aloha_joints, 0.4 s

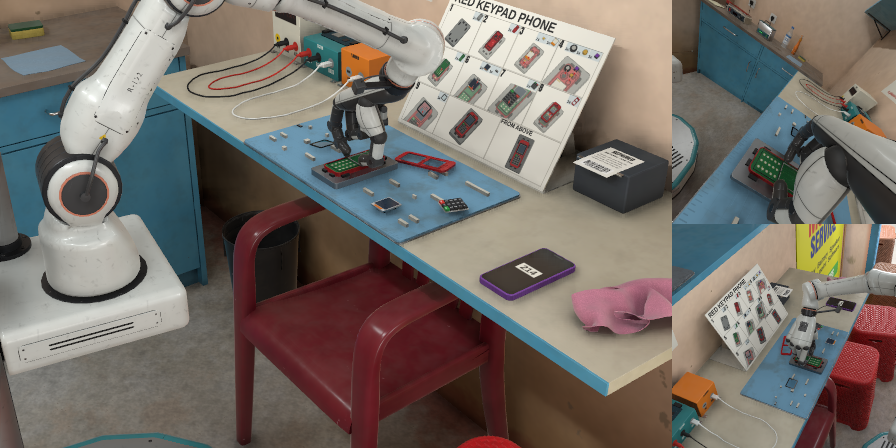R joints 4 29 89 9 92 -143, 590 89 28, -5 0 -100, -15 99 1, 20, tips 24 38 155, 25 95 156, 9 64 89, -15 61 79, -31 59 72. Torso joints 449. Base. Camera -131 -1332 791, 37 79 -49, 90 -44 -2
[0.067, 0.508, 1.562, 0.165, 1.601, -2.487, 0.15, 0.024, 0.038, 0.155, 0.025, 0.095, 0.156, 0.009, 0.064, 0.089, -0.015, 0.061, 0.079, -0.031, 0.059, 0.072, 0.449, 0.000, 0.000, 0.000]

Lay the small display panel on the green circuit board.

[0.068, 0.499, 1.552, 0.154, 1.621, -2.485, 0.16, 0.025, 0.038, 0.155, 0.024, 0.096, 0.156, 0.009, 0.063, 0.103, -0.015, 0.058, 0.087, -0.030, 0.056, 0.082, 0.449, 0.000, 0.000, 0.000]
